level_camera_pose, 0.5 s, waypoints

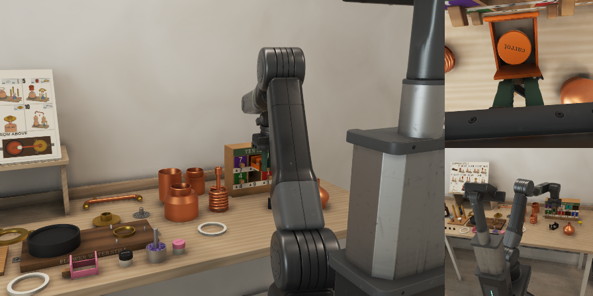R 155 377 1307, -3 100 8, 92 0 40, 13. Base. Camera 506, 0 23 97, 100 0 0
R539594577497600508592500540013 B500500500

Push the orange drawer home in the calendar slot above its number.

R536594583497600508592500540000
